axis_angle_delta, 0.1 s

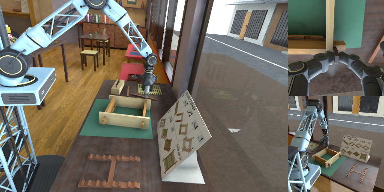R 785 142 111, 4 7 -100, 29 95 7, 3, tips 0 -14 174, 30 95 176, 0 12 177, -30 94 176. Camera 479 -937 663, 23 86 -45, 97 -21 9

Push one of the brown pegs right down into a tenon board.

position: -0.1 0.0 -0.2; rotation: -0.26 0.96 -0.04 0.2; gripper: 0.4; thumb: 0.0 0.0 0.0; index: 0.0 0.1 0.0; middle: 0.0 0.0 0.0; ring: 0.0 0.0 0.1
